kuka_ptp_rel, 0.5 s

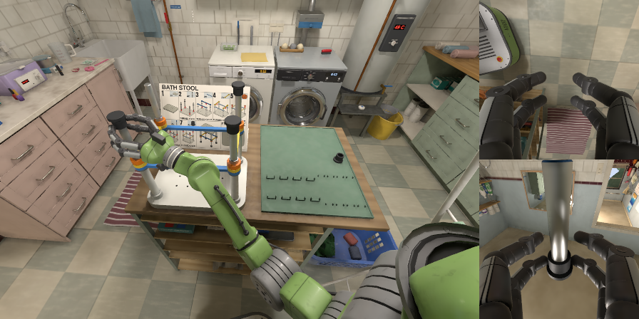R joints -28 -1 47 76 70 -31 -134, 600 190 348, 58 76 29, -79 61 -1, 39, tips 19 -27 147, 18 28 147, -18 24 145, -18 -24 145. L joints 78 -25 87 46 53 -139 -130, 162 585 19, 0 0 -100, 26 97 0, 34, tips 18 25 146, 18 -25 146, -18 -25 147, -18 25 147. Torso joints 662. Base. Head -13 46. Camera 111 -16 670, 68 -16 -72, -23 -97 0

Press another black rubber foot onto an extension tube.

R: PTP_REL {A1 2.64, A2 -6.59, A3 18.70, A4 -0.21, A5 -14.75, A6 -18.15, A7 27.27}
R: GRIP(22.1)
R: SET_thumb({thumb_x 0.0, thumb_y 5.3, thumb_z -1.0})
R: SET_index({index_x 0.0, index_y -6.1, index_z -0.9})
R: SET_middle({middle_x 0.0, middle_y -3.0, middle_z 1.2})
R: SET_ring({ring_x 0.0, ring_y 3.0, ring_z 0.7})
L: PTP_REL {A1 -0.10, A2 0.34, A3 -0.24, A4 -0.21, A5 -0.11, A6 0.10, A7 0.02}
L: GRIP(34.6)
